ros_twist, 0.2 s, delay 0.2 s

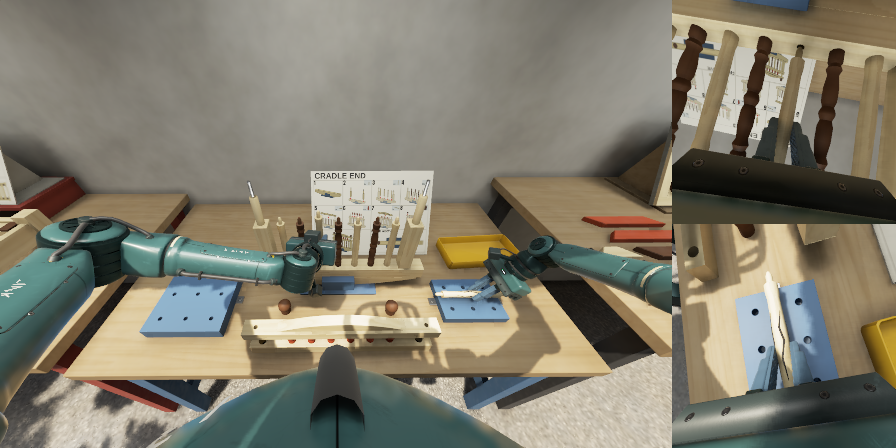R 471 -408 49, -1 48 -88, 100 1 0, 18. L 544 46 201, 88 -12 -47, 13 99 0, 18. Base. Head 0 42. Camera 113 0 639, 75 0 -67, 0 -100 0

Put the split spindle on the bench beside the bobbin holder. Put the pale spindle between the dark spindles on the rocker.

right_twist: {linear: {x: 0.000, y: 0.002, z: -0.008}, angular: {x: 0.00, y: 0.00, z: 0.00}}
right_gripper: {position: 0.000}
left_twist: {linear: {x: 0.002, y: 0.000, z: -0.011}, angular: {x: 0.00, y: 0.00, z: 0.00}}
left_gripper: {position: 0.000}
cmd_vel: {linear: {x: 0.000, y: 0.000}, angular: {z: 0.00}}
head: {pan: 0.00, tilt: 0.00}
